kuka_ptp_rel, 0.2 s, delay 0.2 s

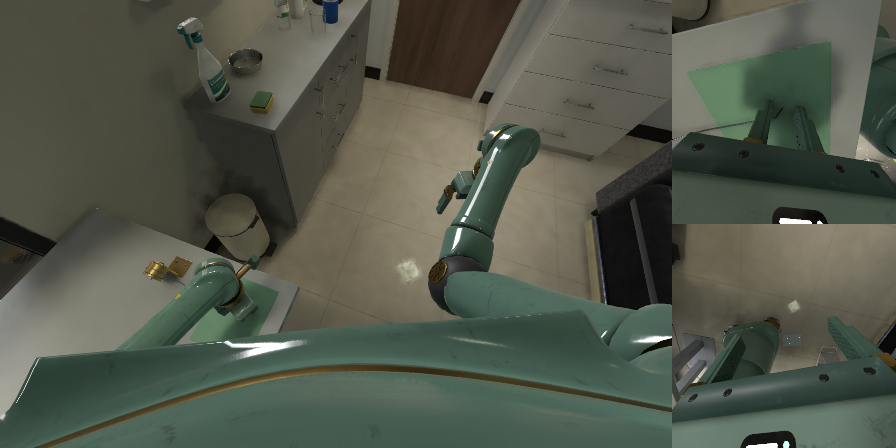R joints 30 -9 35 87 109 132 96, 439 -364 161, 0 0 -100, 0 -100 0, 110. L joints -1 28 -36 99 50 -95 16, 271 218 17, 0 0 -100, -76 -65 0, 29. Torso joints 458. Base. Camera 97 -6 728, 49 -4 -87, -8 -100 0

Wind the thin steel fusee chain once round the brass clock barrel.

R: PTP_REL {A1 0.02, A2 0.02, A3 0.02, A4 -0.05, A5 0.03, A6 -0.03, A7 0.01}
L: PTP_REL {A1 -1.18, A2 0.33, A3 0.63, A4 6.48, A5 2.71, A6 -6.90, A7 4.97}
L: GRIP(45.0)
